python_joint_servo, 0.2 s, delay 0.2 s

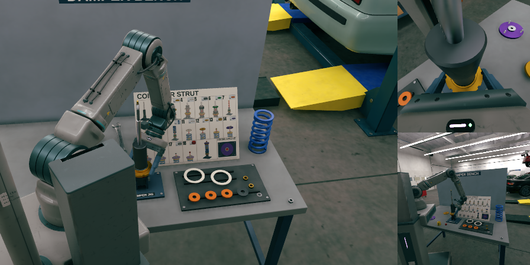R joints 66 61 5 98 -2 66 5, 231 -312 104, -30 64 -71, 90 43 0, 84. Torso joints 591. Base. Camera -647 177 1053, 60 -51 -62, -61 -79 6
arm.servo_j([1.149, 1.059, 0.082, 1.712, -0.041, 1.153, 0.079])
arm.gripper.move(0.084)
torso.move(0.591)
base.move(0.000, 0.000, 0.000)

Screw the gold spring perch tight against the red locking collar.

arm.servo_j([1.335, 1.033, 0.086, 1.799, 0.283, 1.049, 0.222])
arm.gripper.move(0.074)
